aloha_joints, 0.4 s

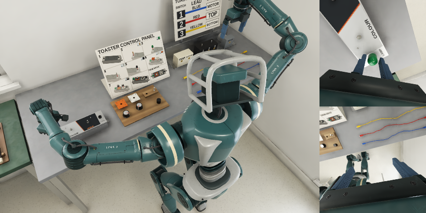R joints -5 138 36 82 -41 115 -158, 336 -344 431, 0 0 -100, 0 -100 0, 110. L joints 114 72 -119 65 -81 87 38, 448 587 79, 0 0 -100, -73 68 0, 37. Torso joints 327. Base. Camera -277 458 1016, 52 -34 -78, -51 -86 4
[1.993, 1.262, -2.085, 1.139, -1.413, 1.522, 0.657, 0.33, -0.080, 2.400, 0.626, 1.431, -0.715, 2.014, -2.762, 1.00, 0.327, 0.000, 0.000, 0.000]

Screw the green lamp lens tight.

[2.003, 1.258, -2.100, 1.136, -1.407, 1.518, 1.004, 0.33, -0.081, 2.402, 0.627, 1.429, -0.714, 2.015, -2.763, 1.00, 0.326, 0.000, 0.000, 0.000]
